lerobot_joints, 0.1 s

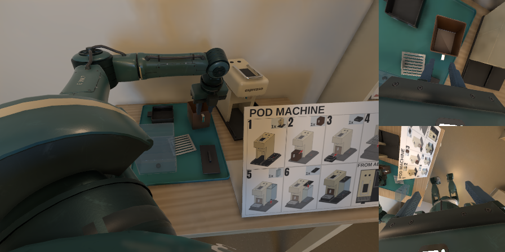R joints 152 3 -123 49 -27 115 -139, 411 -64 552, 0 0 -100, 0 -100 0, 110. L joints 80 71 -83 101 69 -90 96, 465 439 122, 12 28 -95, 91 -41 0, 36. Torso joints 353. Base. Head 50 41. Camera 83 65 509, 48 58 -66, 77 -64 0
{"right_j1.pos": 152.2, "right_j2.pos": 3.2, "right_j3.pos": -123.2, "right_j4.pos": 48.8, "right_j5.pos": -27.4, "right_j6.pos": 114.8, "right_j7.pos": -139.3, "right_grip.pos": 100, "left_j1.pos": 80.2, "left_j2.pos": 70.7, "left_j3.pos": -82.9, "left_j4.pos": 101.0, "left_j5.pos": 68.9, "left_j6.pos": -90.3, "left_j7.pos": 96.0, "left_grip.pos": 32, "t1.pos": 352.9, "forward.pos": 0.0, "left.pos": 0.0, "turn_left.pos": 0.0, "pan.pos": 50.4, "tilt.pos": 41.2}

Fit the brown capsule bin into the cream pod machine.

{"right_j1.pos": 152.2, "right_j2.pos": 3.2, "right_j3.pos": -123.2, "right_j4.pos": 48.8, "right_j5.pos": -27.4, "right_j6.pos": 114.8, "right_j7.pos": -139.3, "right_grip.pos": 100, "left_j1.pos": 77.8, "left_j2.pos": 70.2, "left_j3.pos": -83.8, "left_j4.pos": 99.8, "left_j5.pos": 67.2, "left_j6.pos": -87.5, "left_j7.pos": 96.6, "left_grip.pos": 32, "t1.pos": 352.9, "forward.pos": 0.1, "left.pos": 0.0, "turn_left.pos": 0.0, "pan.pos": 50.4, "tilt.pos": 41.2}
